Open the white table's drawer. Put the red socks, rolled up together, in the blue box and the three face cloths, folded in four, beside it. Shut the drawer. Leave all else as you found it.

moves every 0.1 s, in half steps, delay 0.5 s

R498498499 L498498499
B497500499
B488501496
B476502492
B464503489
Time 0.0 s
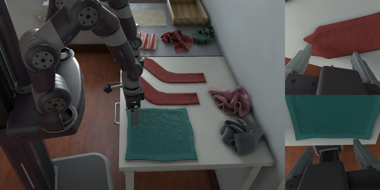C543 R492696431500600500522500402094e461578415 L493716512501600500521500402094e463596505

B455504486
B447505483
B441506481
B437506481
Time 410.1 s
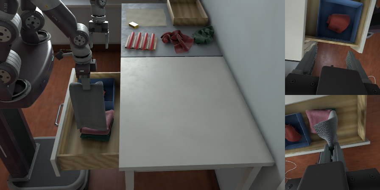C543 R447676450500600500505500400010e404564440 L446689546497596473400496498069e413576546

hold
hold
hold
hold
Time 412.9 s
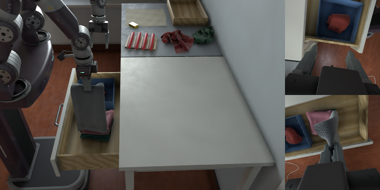C543 R447679451500600500500500400010e407565441 L446689546497596473400496498069e413576546

R498520526498500500500
R500520527
R499520529500500500500
R499520529
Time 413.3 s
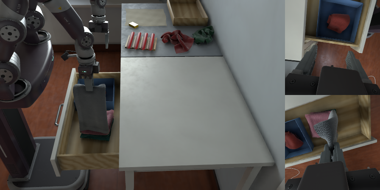C543 R448684457500600494495494400010e412567446 L446689546497596473400496498069e413576546

R502520527
R500520527
R500520527
R500520527
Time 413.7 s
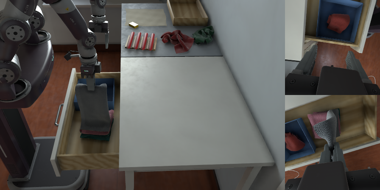C543 R448689463500600492495492400010e416571451 L446689546497596473400496498069e413576546

R500520527502500499500
R502520527
R500520527502500500500
R500520527504502501500
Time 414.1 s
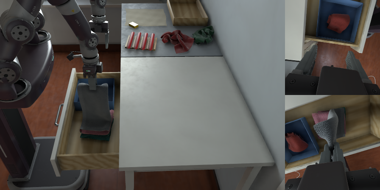C543 R449694470500600492495492400010e421575458 L446689546497596473400496498069e413576546

R500522527
R502522527504500499500
R500522527
R498520524504500499500
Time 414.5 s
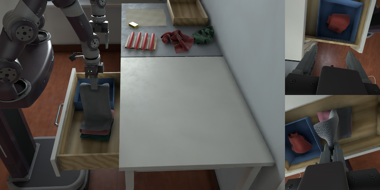C543 R449698476500600492495492400010e423578462 L446689546497596473400496498069e413576546

R501516523
R500514516
R499510512
R499504506
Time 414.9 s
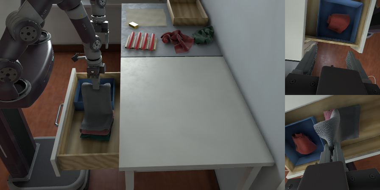C543 R449704482500600495494495400010e425582467 L446689546497596473400496498069e413576546

R498500500502500500500
hold
hold
hold
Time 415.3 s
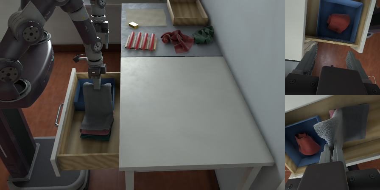C543 R449708487500600496495496400010e427586470 L446689546497596473400496498069e413576546

hold
hold
hold
hold
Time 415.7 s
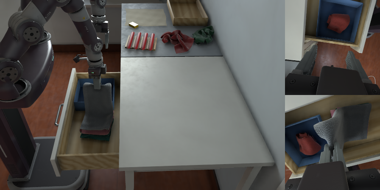C543 R449708487500600497495497400010e427587471 L446689546497596473400496498069e413576546

R499504498502500499500
R497512495504502499500
R496518491508502500500
R496522491511502498500
R495522488513502499500
R495520486513502499500
R496518483515500499500
R499514479515500498500
R500512475515500498500
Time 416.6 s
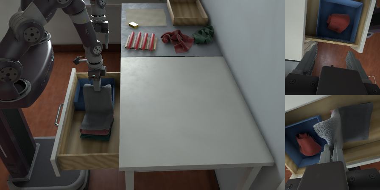C543 R449711486500600500494500400010e429588471 L446689546497596473400496498069e413576546

R496512472515500498500
R495514472515500498500
R495516472513500499500
R494518474513498499500e483528459 Le502500500
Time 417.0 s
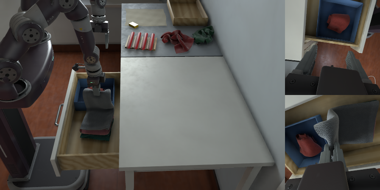C543 R449716483500600509493509401010e433591468 L446689546497596473400496498069e413576546

R496518474513500499500e483528461 Le504500501
R496518474511500498500e488526464 Le504500501
R496518474511500498500e494526468 Le504498501
R497518477513500499500e495526468 Le504498501
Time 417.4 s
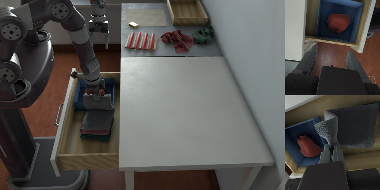C543 R449719477502598520493521402010e429597455 L446689546497596473400496498069e413576546

R497518479513500499500
R497520479511500498500
R499522479509500498500
R498524481506500499500
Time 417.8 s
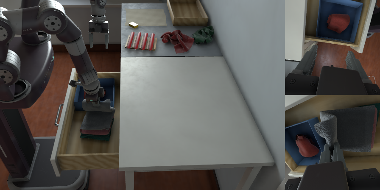C543 R448723472503596528494528404010e426601449 L446689546497596473400496498069e413576546

R496524483506500499500
R496522483506500499500
R498518483
R498516485
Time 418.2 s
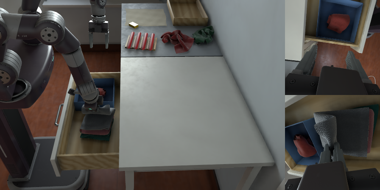C543 R448728468503593537494537407010e426607442 L446689546497596473400496498069e414575546

R498510489
R498506493
hold
hold
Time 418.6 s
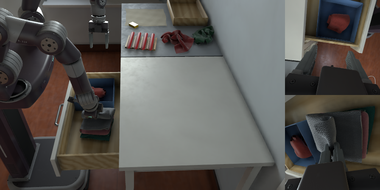C543 R447733464503591542494542409010e427613437 L446689546497596473400496498069e414575546

hold
R499496498500500500511
R499494496
hold
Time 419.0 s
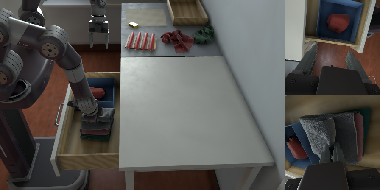C543 R447736462503591542494542410010e428616436 L446689546497596473400496498069e414575546

hold
hold
hold
hold
hold
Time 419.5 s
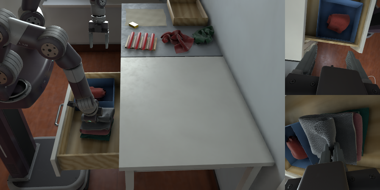C543 R447735461503591542494542409010e428616435 L446689546497596473400496498069e414575546

hold
hold
R498498493498500500508
R497498487494500501525
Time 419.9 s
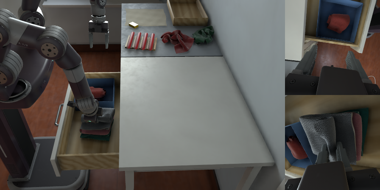C543 R447735461503591542494542409021e428616435 L446689546497596473400496498069e414575546

R497496481487502501500
R496492474485502501507
R496488472483500502500
R496488474483500502505
R497486479483500502500
R496482483483500502500
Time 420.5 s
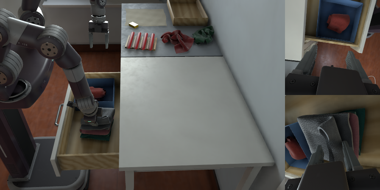C543 R447735459503592539494539408046e428615435 L446689546497596473400496498069e414575546

R496478491485500501500
R497476495490500500500
R497476497492500500500
R497476497493500502500
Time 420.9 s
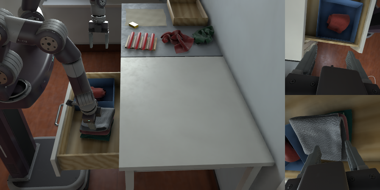C543 R447733453502596527493527404058e428610436 L446689546497596473400496498069e414575546

R499474498491500502500
R499472498491500502500
R498476500494500501500
R496484499
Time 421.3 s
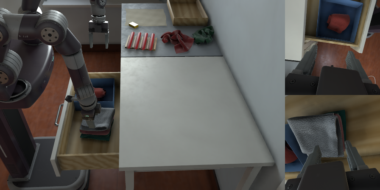C543 R446728451502598518493518402058e429604439 L446689546497596473400496498069e414575546

hold
hold
hold
hold
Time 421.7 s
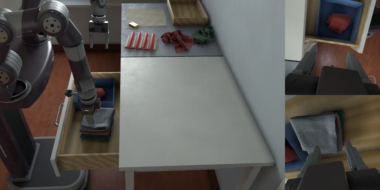C543 R447722451501599512493512401058e431597441 L446689546497596473400496498069e414575546

R498498500
B496500500
B486500500
R496498499498500500500 B471500500
B458500499
B448500499
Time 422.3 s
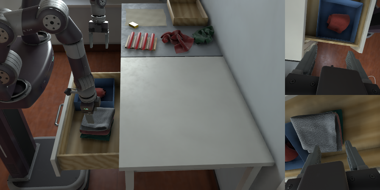C543 R446721451501599511493511401058e431595442 L446689546497596473400496498069e414575546

B444500499
B444500499
B449500499
B458500500
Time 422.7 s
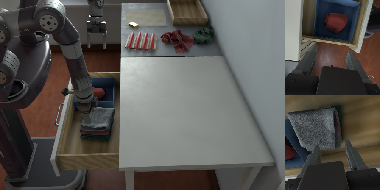C543 R439721451501599510493510401058e419595441 L438689545497596473400496498069e402575546

B471500500
B486500500
hold
hold
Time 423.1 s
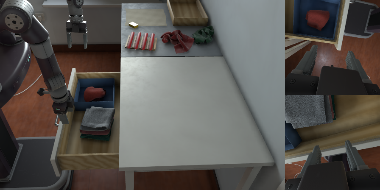C543 R416721449502599510492510401058e401595440 L416689544497596473400496498069e384575545

hold
hold
R494496499
hold
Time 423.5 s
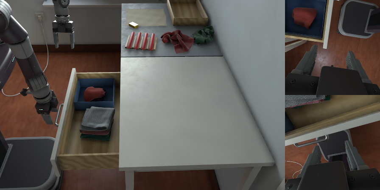C543 R402720448502599510492510401058e388595440 L402689543498596473400497498069e371575544

hold
R499502498499498496495
R493506494497496489483
R490512491494494480500
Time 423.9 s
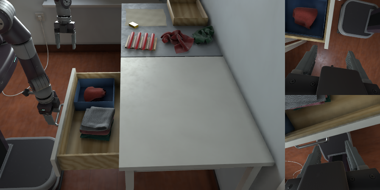C543 R404721448501599510492510401058e388595440 L404689543497596473400496498069e371575544

R488518491493492478500
R489512493493494486500
R493504496
R497502497e494502499
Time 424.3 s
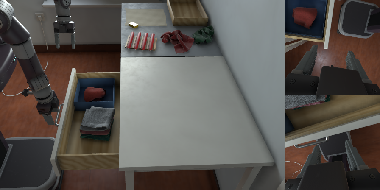C543 R403721448503599510494510401044e384596439 L404689543497596473400496498069e371575544

Re486506497 Le498502500
R497498497
Re488504497 Le502500500
R497500497e483506496 Le504500501
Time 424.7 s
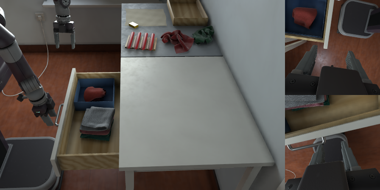C543 R401724447515599506499506400041e373600439 L403689543497596473400496498069e371575544

Re476510496 Le504498501
R497504495497500495488e482508500
R494516490493496486500e504510507
R496524491491492477490e529510515 Le502498500
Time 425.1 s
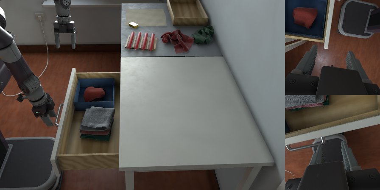C543 R402724447516599506499506400041e371601438 L403689543497596473400496498069e371576544

R499526494492492471500e535518519
R502530490494494472493e527532515
R506530491497498470500e526544512
R506532491499500469495e522552511 Le498502500
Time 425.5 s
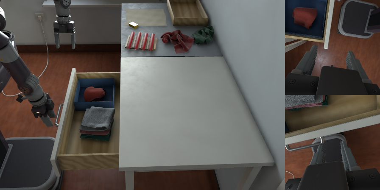C543 R401725446518598505500505400029e368604438 L403689543497596473400496498069e371575544

R508532494501500469500e524562512 Le502500500
R505530495500500473495e526562512 Le504500501
R503524495501500480500e524552512
R501514494499500485500
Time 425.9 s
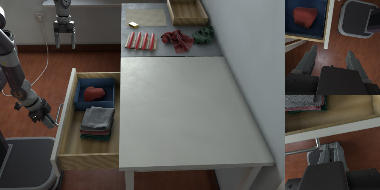C543 R401731445534594502505501400012e373607441 L403689543497596473400496498069e372575544

hold
hold
R498500500
hold
